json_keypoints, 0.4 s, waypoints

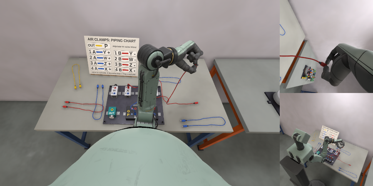R 513 -254 417, -17 -83 -54, 92 -33 20, 0, tips 23 42 128, 25 68 131, 8 54 76, -13 52 67. Base. Head 0 56. Camera 101 1 810, 56 0 -83, 0 -100 0
{"arm": {"points": [533.7, -155.0, 481.7, 503.3, -250.7, 415.2, 522.1, -257.3, 419.2], "thumb": [22.8, 41.7, 128.4], "index": [25.0, 68.3, 130.9], "middle": [8.0, 54.1, 75.9], "ring": [-13.3, 52.0, 66.9]}, "base": [0.0, 0.0, 0.000], "head": [0.001, 0.977]}

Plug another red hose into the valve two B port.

{"arm": {"points": [551.6, -115.5, 434.7, 536.3, -201.4, 351.7, 555.9, -204.9, 354.2], "thumb": [23.8, 51.6, 123.5], "index": [26.1, 59.8, 125.9], "middle": [8.0, 54.1, 76.0]}, "base": [-0.1, 0.0, 0.000]}
